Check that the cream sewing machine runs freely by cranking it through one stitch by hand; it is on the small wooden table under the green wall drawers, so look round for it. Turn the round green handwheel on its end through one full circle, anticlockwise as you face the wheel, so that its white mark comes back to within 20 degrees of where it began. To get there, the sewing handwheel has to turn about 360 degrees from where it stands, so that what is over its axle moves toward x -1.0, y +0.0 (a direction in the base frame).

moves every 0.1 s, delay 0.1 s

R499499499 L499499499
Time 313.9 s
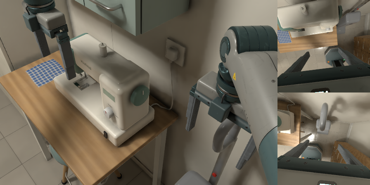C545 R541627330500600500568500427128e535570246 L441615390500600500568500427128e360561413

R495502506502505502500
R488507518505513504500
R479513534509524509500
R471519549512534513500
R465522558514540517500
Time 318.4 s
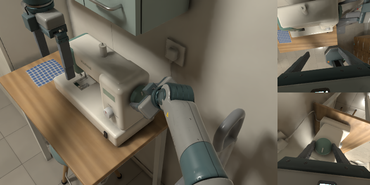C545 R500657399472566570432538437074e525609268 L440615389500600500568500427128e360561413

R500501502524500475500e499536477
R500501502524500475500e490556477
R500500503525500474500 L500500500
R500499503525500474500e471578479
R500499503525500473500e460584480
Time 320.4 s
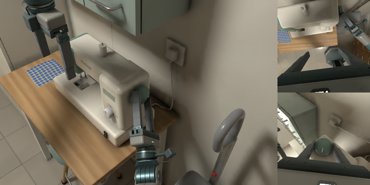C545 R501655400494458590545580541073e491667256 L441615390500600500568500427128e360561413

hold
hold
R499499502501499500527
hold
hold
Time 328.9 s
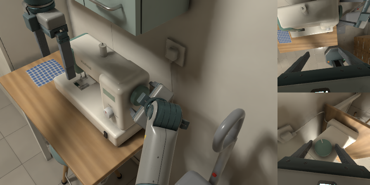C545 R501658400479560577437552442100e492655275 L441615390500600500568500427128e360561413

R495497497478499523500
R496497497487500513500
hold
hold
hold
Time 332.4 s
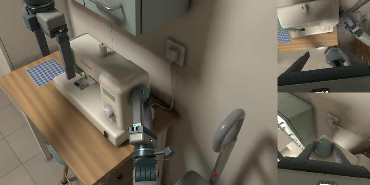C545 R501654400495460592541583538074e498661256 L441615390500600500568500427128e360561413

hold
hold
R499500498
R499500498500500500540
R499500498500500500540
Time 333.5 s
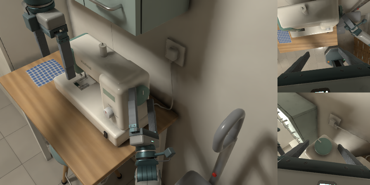C545 R501655400494457590544580541128e498661257 L441615390500600500568500427128e360561413

R500499469
R495499453
R490499440
R486498433
R486498438
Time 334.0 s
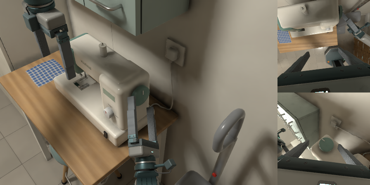C545 R500655388494458590544580540128e500664244 L441615390500600500568500427128e360561413

R490498457
L500499499
hold
hold
hold
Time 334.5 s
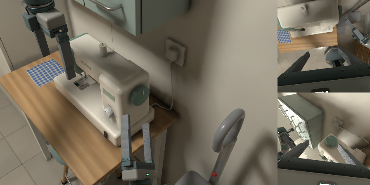C545 R496655372494458590544580540128e501667228 L441615390500600500568500427128e360561413

hold
hold
hold
R499499499
hold
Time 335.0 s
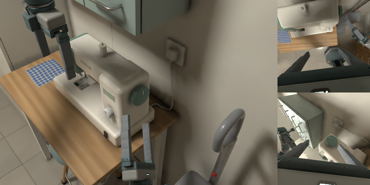C545 R496655372494457590544580541128e501667228 L441615390500600500568500427128e360561413

hold
hold
hold
hold
hold
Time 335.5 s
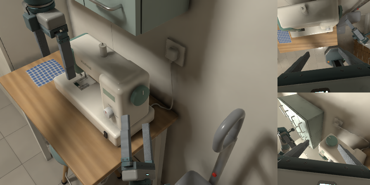C545 R496655372494457590544580541128e501667228 L441615390500600500568500427128e360561413

done
